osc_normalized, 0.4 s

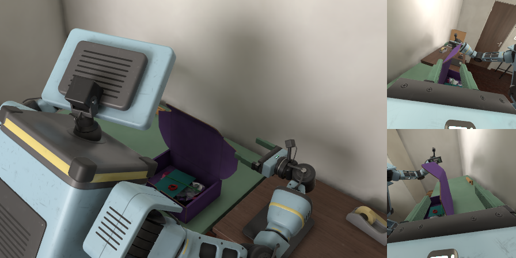R 597 -209 250, 6 100 -1, 100 -6 1, 107. L 522 204 324, 21 -98 -5, -98 -21 0, 42. Base. Camera -308 -692 1000, 65 52 -56, 65 -76 5

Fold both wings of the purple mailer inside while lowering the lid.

[0.000, 0.000, 0.000, 0.000, 0.000, 0.000, -0.95, 0.341, 0.098, -0.373, -0.060, -0.009, -0.121, -1.00, 0.000, 0.000, 0.000]
